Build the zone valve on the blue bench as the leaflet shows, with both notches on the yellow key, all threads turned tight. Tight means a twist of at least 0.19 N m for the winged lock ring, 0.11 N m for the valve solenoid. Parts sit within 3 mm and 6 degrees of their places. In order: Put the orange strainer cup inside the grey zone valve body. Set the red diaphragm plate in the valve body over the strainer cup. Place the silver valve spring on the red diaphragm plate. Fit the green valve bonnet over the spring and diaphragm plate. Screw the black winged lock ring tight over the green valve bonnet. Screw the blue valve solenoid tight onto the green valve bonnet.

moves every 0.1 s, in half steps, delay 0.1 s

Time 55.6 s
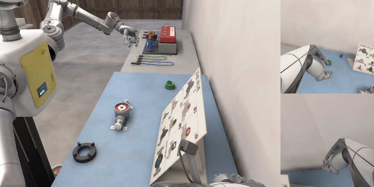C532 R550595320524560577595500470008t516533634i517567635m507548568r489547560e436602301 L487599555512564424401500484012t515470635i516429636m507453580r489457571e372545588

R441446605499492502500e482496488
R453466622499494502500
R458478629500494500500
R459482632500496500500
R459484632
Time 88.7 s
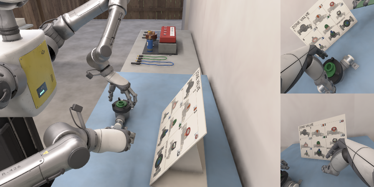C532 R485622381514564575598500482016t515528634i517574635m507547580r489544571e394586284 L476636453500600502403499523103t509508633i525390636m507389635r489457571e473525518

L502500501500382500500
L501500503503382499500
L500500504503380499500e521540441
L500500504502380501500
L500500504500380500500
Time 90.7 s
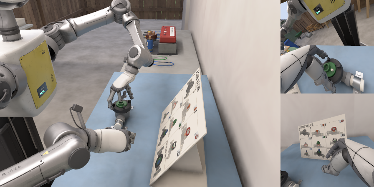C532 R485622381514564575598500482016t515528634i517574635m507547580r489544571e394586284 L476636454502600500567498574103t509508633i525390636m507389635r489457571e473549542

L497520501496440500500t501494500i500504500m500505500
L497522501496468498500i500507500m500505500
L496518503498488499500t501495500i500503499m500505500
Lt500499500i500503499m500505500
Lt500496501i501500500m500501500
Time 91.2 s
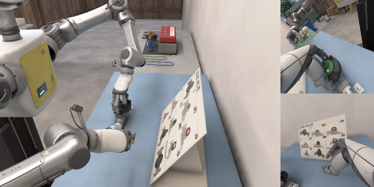C532 R486622381514564575598500482016t515528634i517574635m507547580r489544571e394586284 L476640454503600500534499594091t510502633i525396635m506395635r489457571e469546548

L497498501t500489501i500503501m500503500r500500499
Lt501481501i500507501m500506500r500500497
Lt501475500i499510501m500509500r500500497
L497498501500516500500t501476500m500509500r500500497
L497500501500544500500t501477500i499509501m500510500r500500497
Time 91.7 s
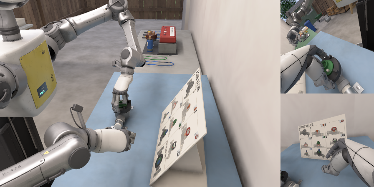C532 R486622381514564575598500482016t515528634i517574635m507547580r489544571e394586284 L476640454503600500535499594085t510499634i526399636m506398635r489457568e469546549

L497500501500576500500t501479500i500508501m500509500r500500497e531534464
L499500502500604500500t500481500i500507501m500508500r500499497
L499500502500622500500t500483501m501507500r500499497
L499500502500626500500t500484501i500506501r500499497
L500500500503626499500t500484501
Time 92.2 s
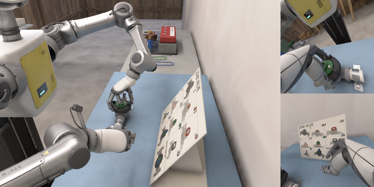C532 R486622381514564575598500482016t515528634i517574635m507547580r489544571e394586284 L476640455502600497587500550085t510499634i526398636m506398635r489456564e476553538

L500500500503626499500t500483500m500507500r500499498e538494379
L500500500503628499500t500479500i499508501m500509500
L500500500503628499500t500478500i499509501r500498499
L500500500501626498500t500479500
L500500500501626498500t500481500e503472415
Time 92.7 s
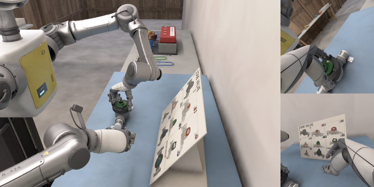C532 R485622380514564575598500482016t515528634i517574635m507547580r489544571e394586284 L477641454498600497577499436085t511499634i526398636m507398635r489454560e484552512

L500500500501626498500t500482501i499508501
L500500500502626496500t500482501m500509500
L500500500501624498500t500482501m500508500
L498500499501624498500t500480500i500509501m500509500e487456470
L498500499501624498500t500477500i500510501m501511500
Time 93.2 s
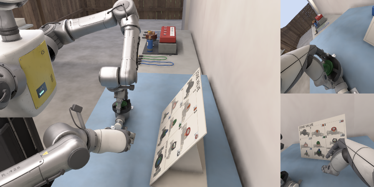C532 R485622381514564575598500482016t515528634i517574635m507547580r489544571e394586284 L477641454497600500476499403085t510499634i525398636m506398635r489453560e484544497

L498500499499624497500t500476500
L498500499498624499500t500476500e484456525
L498500499500624500500t500476499
L498500499500624500500t500476499
L498500499500622500500t500477499e473460583
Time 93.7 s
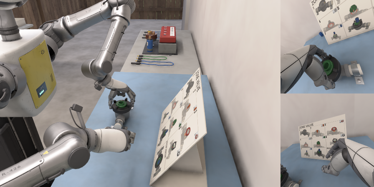C532 R485622381514564575598500482016t515528634i517574635m507547580r489544571e394586284 L476641453499600503402500479084t510499634i526399636m506398635r489453560e479532500

L498500499498612499500t500478500m500510500
L496500498497594501500t500480500i500507500m500508499e469470574
L498500499499564502500t500490501i500503500m500504500
L498498499499530502500t500499500i500499500m501500500
Lt500501500m501500500
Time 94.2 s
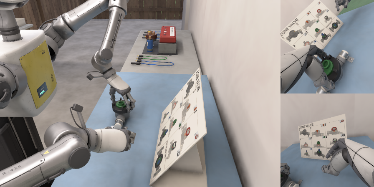C532 R485622381514564575598500482016t515528634i517574635m507547580r489544571e394586284 L476641454502600503418500557086t510500633i525399636m506398635r489453560e473524518

Li500499500m501499500
Li500499500m500499500
Lt500499500i500498500m500498500
Lt499504500i500498501m500495500
Lt499506500i500496500m500493500r500502505
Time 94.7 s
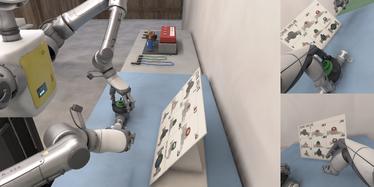C532 R485622381514564575598500482016t515528634i517574635m507547580r489544571e394586284 L476641453502600503418500558090t510503633i526397636m506397635r489453560e472523519

Lt499507500i500495500r500503507
Lt500503500i500494499m500497500r500503507
Lt500499500i500497499r500501506
hold
hold
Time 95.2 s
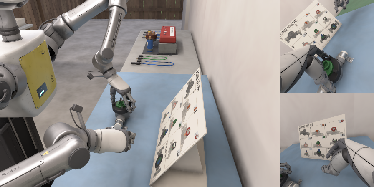C532 R485622381514564575598500482016t515528634i517574635m507547580r489544571e394586284 L476641453501600503418500557102t509508633i526391636m507390635r489457570e472523519

Lr500500501
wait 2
L497488501500494500500
L497478501500484500500
L499474502500458500500
L500480500500430500500e514502449
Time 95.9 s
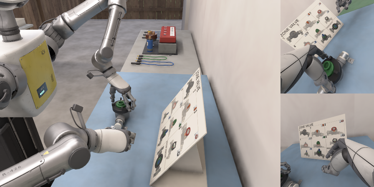C532 R485622381514564575598500482016t515528634i517574635m507547580r489544571e394586284 L476639453501600503415499553100t509508633i525394637m507390635r489457571e471522518

L502488501500404500500e524516422
L502496501500390500500e528528410
L502500501501384498500
L501500503501382498500
L500500504500382500500e519540449
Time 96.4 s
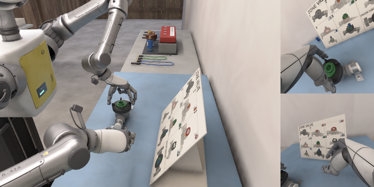C532 R485622380514564575598500482016t515528634i517574635m507547580r489544571e394586284 L477636453499600502403499474100t509508633i525394637m507390635r489457571e476526501

L498500504500384500500
L501500503502384501500
L500500504499382502500
L500500504499382502500e516544513
L499500506500384500500
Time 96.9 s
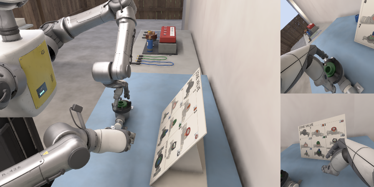C532 R485622380514564575598500482016t515528634i517574635m507547580r489544571e394586284 L477636453498600500474499403100t509508633i525394637m507390635r489457571e481536495

L497500505500384500500
L497500505500384500500
L497500505497384501500i500495498e504530564
L497500505497384501500i500494498
L495500504497384501500i500495498
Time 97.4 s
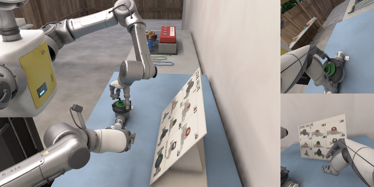C532 R485622381514564575598500482016t515528634i517574635m507547580r489544571e394586284 L476636454499600498570500429100t509508633i525394637m507390635r489457571e483545506

L495500504498382499500i500496499
L495500504498384499500e477510599
L496500503497384501500
L495500502497384501500e461494597
L495500502498384499500
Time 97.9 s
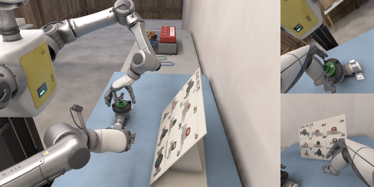C532 R485622381514564575598500482016t515528634i517574635m507547580r489544571e394586284 L476636454501600498597499524102t509508633i525390636m507390635r489457571e479548529

L496504500496394498500
L496512500496410498500t501497501m500502500
L497520501496442498500t501493501i500503500m500505500
L499522502498470499500i500507500
L496516503498490499500i500509500m500505500
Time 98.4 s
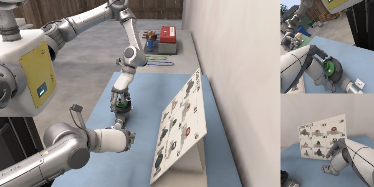C532 R485622381514564575598500482016t515528634i517574635m507547580r489544571e394586284 L476639454502600500547499588098t509505634i525391636m506392635r489457571e470544545

L496506503t500502500i500503500m500505500
Lt499500500i500499500m501500500
L497498501t500492501i500501500m500502500r500500499
Lt501483501i500507501m500506500r500500497
Lt501476501i500511501m500511500r500500497
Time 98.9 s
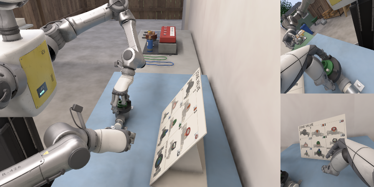C532 R485622381514564575598500482016t515528634i517574635m507547580r489544571e394586284 L476641454503600499543500591089t510502634i525397636m507397635r489457571e470545546

Lt500478501m500509500r500500497
L497498501500516500500t500478500i499510500m500510499r500500497
L497498501500542500500t500478500r500500497
L497500501501574498500t500478500r500500497
L499500502501602498500t500477500m500509500r500499497
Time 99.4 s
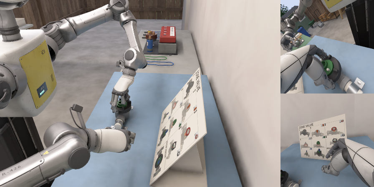C532 R485622381514564575598500482016t515528634i517574635m507547580r489544571e394586284 L476641454503600499554500584084t510500634i525400636m507399635r489457566e471547545

L501498503500618500500t500478500i499509501r500499497e547518409
L501498503502624501500t500479500i499508501m500508500
L500498500503624499500t500481501r500499498
L500498500503624499500t500481501
L500498500501624498500t500481501r500499499e521488393
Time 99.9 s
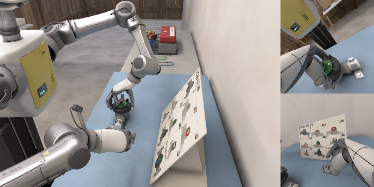C532 R486622381514564575598500482016t515528634i517574635m507547580r489544571e394586284 L476641454500600496600500501084t510499634i525399636m507398635r489455562e481551524

L500498500501624498500t500479500i499510501m500509500r500498499
L501498498501624498500t500479500m500510500
L501498498504624497500t500479500e498470415
L501500498502624496500t500479500
L501498498501624498500t500480500
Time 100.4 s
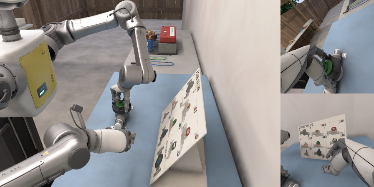C532 R485622381514564575598500482016t515528634i517574635m507547580r489544571e394586284 L477641454497600498547499412084t511499634i525398636m506398635r489453560e484546501

L500498500501624498500t499480500i500511501e486458458
L498498499501622498500t499480500
L499498497499622497500t499479500
L499498497498622499500t499479500e482454504
L498498499500622500500t499479500
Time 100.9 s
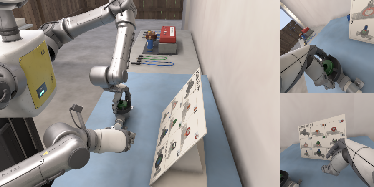C532 R485622381514564575598500482016t515528634i517574635m507547580r489544571e394586284 L476642453497600502443500418084t510499634i525399636m506398636r489453560e481536492

L498498499500622500500t499479500
L496498498498622499500t499478500e480462562
L496498498498622499500t499478500
L496498500498610499500t499478500m501509499
L496498500499592502500t499478500i500509500e474470570
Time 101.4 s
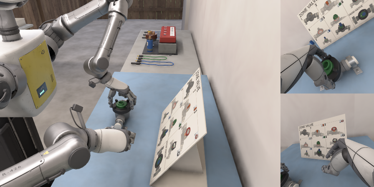C532 R485622381514564575598500482016t515528634i517574635m507547580r489544571e394586284 L476642453500600504401500513084t510500634i525400636m506399636r489453560e476525504

L496498500499562502500t499489501i500504501m501504500
L496496498499530502500t500499500i500499500m500500501
Lt500501500m500499500
L498498499i500499500
Li500499500m500499500
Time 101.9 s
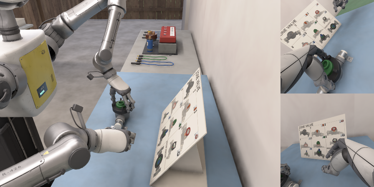C532 R485622381514564575598500482016t515528634i517574635m507547580r489544571e394586284 L476642453502600503419500558088t510502634i525399636m506398636r489453560e472520514

Lt500500501i500498500m500499500
Lt499503500i500495500m500495500
Lt499505500i500496501m500493500r500502505
Lt499505499i500495500m500494500
Lt500502500i500497500r500501506
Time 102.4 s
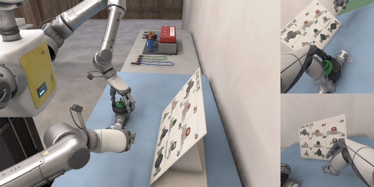C532 R485622381514564575598500482016t515528634i517574635m507547580r489544571e394586284 L476641453501600503418499558097t509506634i525393636m506393636r489454561e472521514

Lr500501506
hold
Li500498499r500501504
Lr500501502
hold
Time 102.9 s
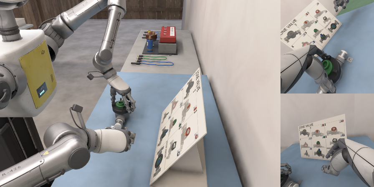C532 R485622381514564575598500482016t515528634i517574635m507547580r489544571e394586284 L476642453501600503418499557101t509508634i525392636m506390636r489456570e472521514

L499492502498498499500
L499482502498492499500
L499476502500470500500
L498476499500440500500e503492452
L500484500500412500500e515506426
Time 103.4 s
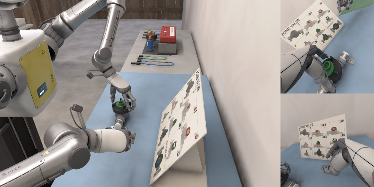C532 R485622381514564575598500482016t515528634i517574635m507547580r489544571e394586284 L476639453501600502413500550100t509508634i525394637m506390636r489457571e471519514

L502492501500392500500e521522414
L502498501502380501500m501499500e523534415
L502500501502378501500
L501500503503378499500
L500500504500378500500e520544463
